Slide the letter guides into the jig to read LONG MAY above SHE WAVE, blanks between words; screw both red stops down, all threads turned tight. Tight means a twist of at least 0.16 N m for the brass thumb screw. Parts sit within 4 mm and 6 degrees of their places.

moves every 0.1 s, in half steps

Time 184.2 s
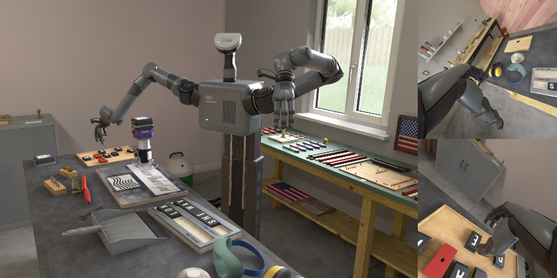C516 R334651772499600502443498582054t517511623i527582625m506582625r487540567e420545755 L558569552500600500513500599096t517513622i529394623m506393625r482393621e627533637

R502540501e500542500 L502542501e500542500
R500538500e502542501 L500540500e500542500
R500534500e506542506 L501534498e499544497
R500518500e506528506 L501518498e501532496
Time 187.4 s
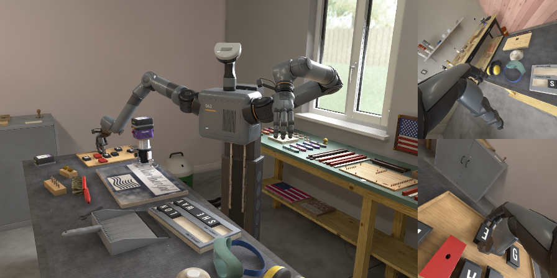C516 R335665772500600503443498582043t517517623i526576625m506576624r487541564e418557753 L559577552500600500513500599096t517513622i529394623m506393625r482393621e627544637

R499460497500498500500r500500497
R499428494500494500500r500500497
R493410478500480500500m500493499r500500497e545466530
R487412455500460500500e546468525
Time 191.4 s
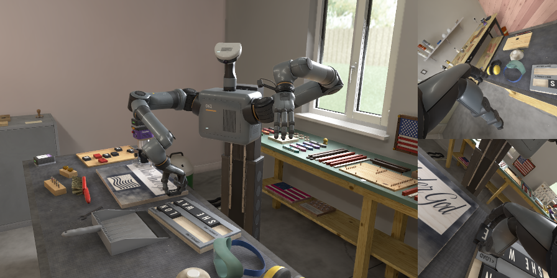C516 R463656601497600497581504559042t517517623i526576625m506576625r486542557e418572660 L559578552500600500513500599096t517513622i529394623m506393625r482393621e627544637

R505518496499494502500
hold
R500502500
R500500500
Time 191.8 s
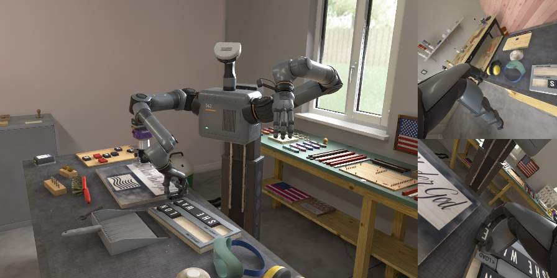C516 R464658600497600497579505561042t517517623i526576625m506576625r486542557e419574658 L558577552500600500513500599096t517513622i529394623m506393625r482393621e627543637

hold
hold
hold
hold
R501506496500498500500
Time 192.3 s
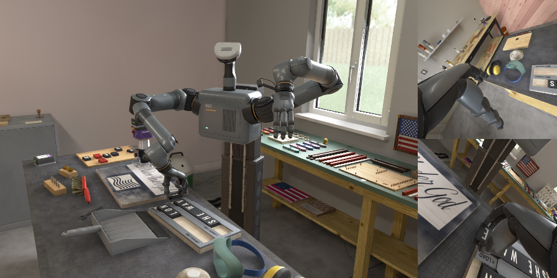C516 R464659600497600497579505561042t517517623i526576625m506576625r486542557e419574658 L559577552500600500513500599096t517513622i529394623m506393625r482393621e627543637

R503512492
R504510493t500514498i500493499r500501499
R505506496
R506502499498500499500
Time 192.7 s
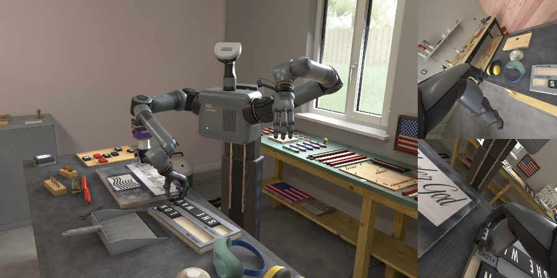C516 R465661599497600497579505562042t516517623i526576625m506576625r486543556e420575657 L559577552500600500513500599096t517513622i529394623m506393625r482393621e627543637

R509500501499500497500
R507500497506500492500
R504504491511500488500
R507504486
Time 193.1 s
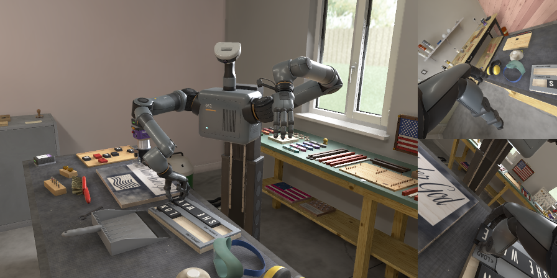C516 R466661598503600501579497562042t516517623i526575625m506576625r486543556e422578655 L558577552500600500513500599096t517513622i529394623m506393625r482393621e627543637

R512502482502500497500
R513500480
R515500481
R515498481
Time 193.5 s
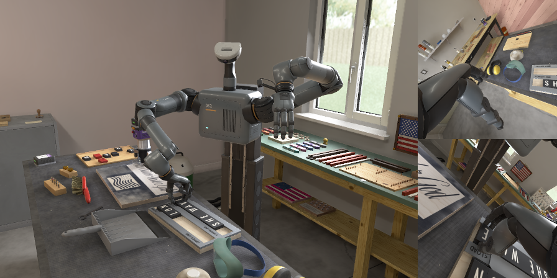C516 R469661594503600501579496562042t516517623i526575625m506576625r486543556e426580652 L559577552500600500513500599096t517513622i529394623m506393625r482393621e627543637

R514500483
R508500488e515496488
R504500493e510496492 Le500502500
R499500497
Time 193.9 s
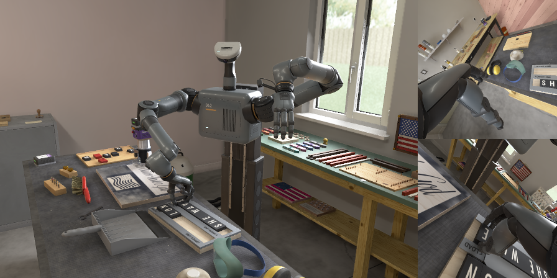C516 R471661591503600501579497562042t516517623i526575625m506576625r486543556e429580650 L559577552500600500513500599096t517513622i529394623m506393625r482393621e627543637

hold
hold
hold
Rt502514498
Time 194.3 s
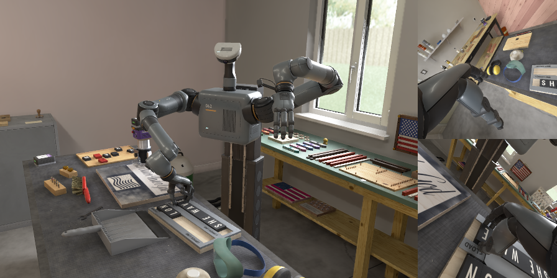C516 R471661591503600501579497562042t516517623i526575625m506576625r486543556e429581650 L559577552500600500513500599096t517513622i529394623m506393625r482393621e627543637

hold
hold
R497500501
hold
hold
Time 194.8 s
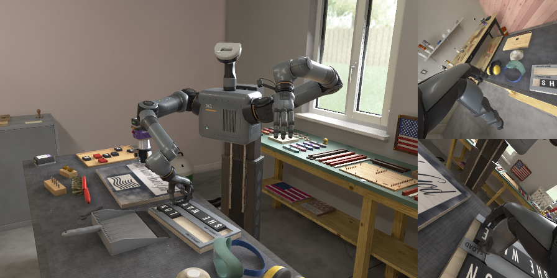C516 R470661591503600501579497562042t516517623i526576625m506576625r486543556e429581650 L559577552500600500513500599096t517513622i529394623m506393625r482393621e627543637

hold
Rt501507499i500497499m500496499
Rt500499500i500499500m500499500
Ri500501500m500501500
Rt500498500i500501500m500502500
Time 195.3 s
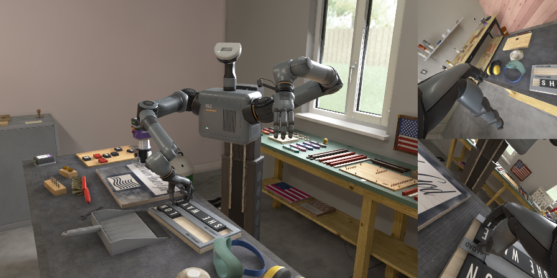C516 R470661591503600501579497562045t516515624i526577625m506577625r486543556e429581650 L559577552500600500513500599096t517513622i529394623m506393625r482393621e627543637

Rt500498500i500502500m500502500
Rt500497500i500503500m500502500
Rt500496500i500504500m500504500r500498504
Rr500499505
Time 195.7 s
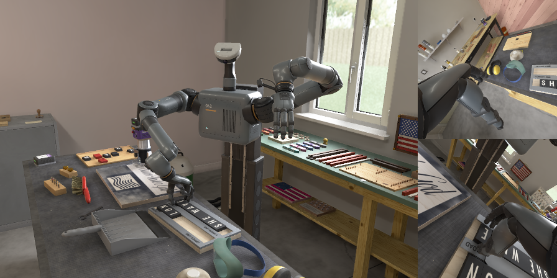C516 R470661591503600501579497562052t516512624i527581625m506581625r487542558e429581650 L559577552500600500513500599096t517513622i529394623m506393625r482393621e627543637

Rr500499505
Rt501500500r500499505
R502496501r500499505
R502488501r500499504
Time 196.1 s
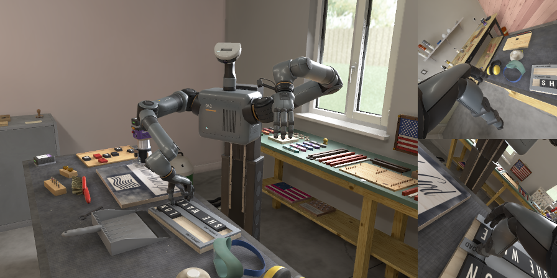C516 R470661591503600501579497562054t517511623i527582625m506582625r487541564e429580650 L559577552500600500513500599096t517513622i529394623m506393625r482393621e627543637

R500476500
R500466500
R500448500
R500424500500504500500e487456508
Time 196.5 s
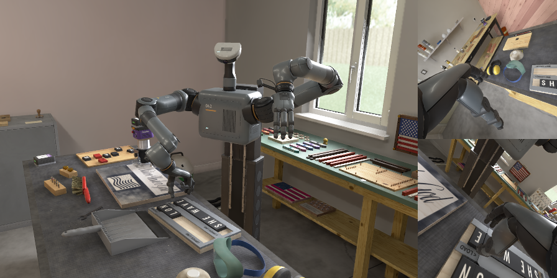C516 R470652591503600501579497561054t517511623i527582625m506582625r487540566e427577651 L559577552500600500513500599096t517513622i529394623m506393625r482393621e627543637

R496414499502518501500e481446518
R494418498503538499500e470450531
R492436497501558498500e458458544
R487456494500576500500e451458559
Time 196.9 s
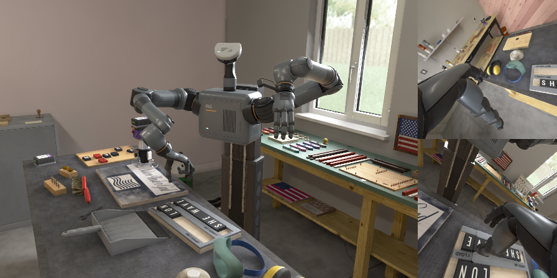C516 R469636590503600501595497532054t517511623i527582625m506582625r487540566e421566657 L559577552500600500513500599096t517513622i529394623m506393625r482393621e627544637

R484476494500586500500e452460564
R487490494500586500500e462462561
R491498496499572497500e474466550
R493500496499556497500e486468536
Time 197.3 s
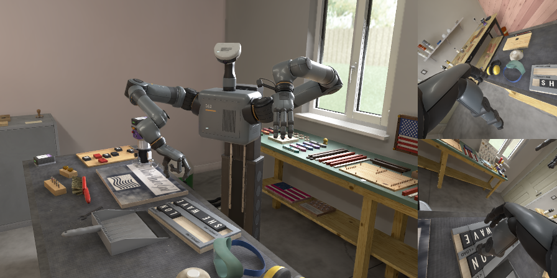C516 R466634589504600499597496475054t517511623i527582625m506582625r487540566e413558670 L558577552500600500513500599096t517513622i529394623m506393625r482393621e627544636

R495500497500536500500
R497502498500518500500
R498502499500508500500
hold
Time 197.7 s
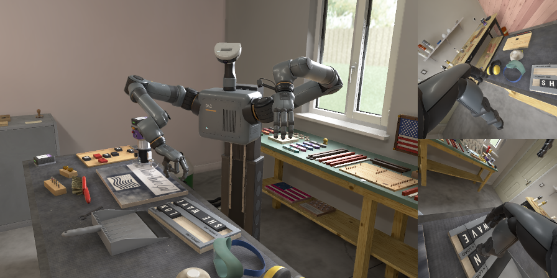C516 R466634589503600499593497462054t517511623i527582625m506582625r487540566e412554673 L559577552500600500513500599096t517513622i529394623m506393625r482393621e627544637

hold
hold
B497500500
B487500500
B472500500
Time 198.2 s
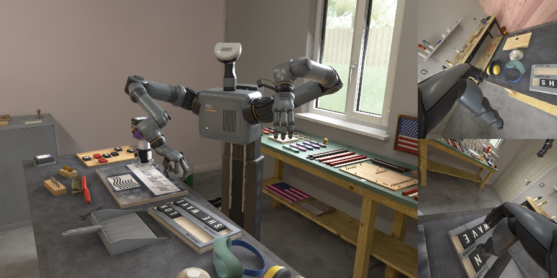C516 R466634590504600499593497462054t517511623i527582625m506582625r487540566e413554675 L559578553501600500513500599096t517513622i529394623m506393625r482393621e628544638

B458500501
B448500502
B442500502
B439500502
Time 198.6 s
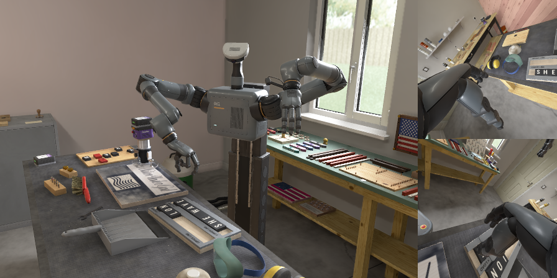C516 R476634605503600499593497462054t517511623i527582625m506582625r487540566e424554692 L569577568500600500513500599096t517513622i529394623m506393625r482393621e640544655

B441500502
B447500501
B456500501
B469500500
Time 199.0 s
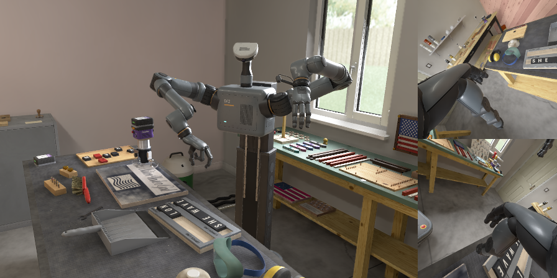C516 R490634626503600499593497463054t517511623i527582625m506582625r487540566e437554711 L583577589500600500513500599096t517513622i529394623m506393625r482393621e652544675

B483500500
R496504492500500500500 B495500496
B500500484
B501500467
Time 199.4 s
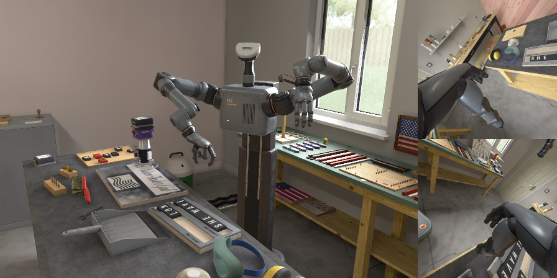C516 R492634632503600498592497462054t517511623i527582625m506582625r487540566e439554716 L585577594500600500513500599096t517513622i529394623m506393625r482393621e654544678

R496500502 L494500501 B500500449
R496496509 B500500438
L496496507 B500500431
B500500429
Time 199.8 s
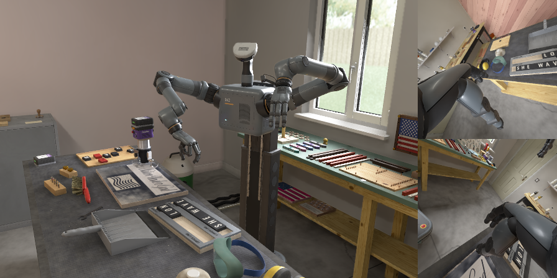C516 R474634645503600498585497447054t517511623i527582625m506582625r487540566e436554737 L559577592500600500530500595096t517513622i529394623m506393625r482393621e642544662

R499502497 B500500429
B500500433
B500500442
B500500454
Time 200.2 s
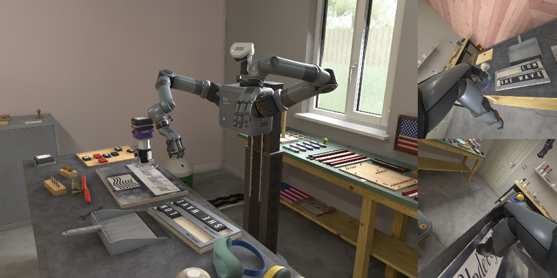C516 R459634660502600498574497433054t517511623i527582625m506582625r487540566e438554761 L532578593500600500546500589096t517513622i529394623m506393625r482393621e625544647

L503498502 B501500468
R504500498 B501500484
R503500495 L505502496 B505500499
R503500495 B516500510
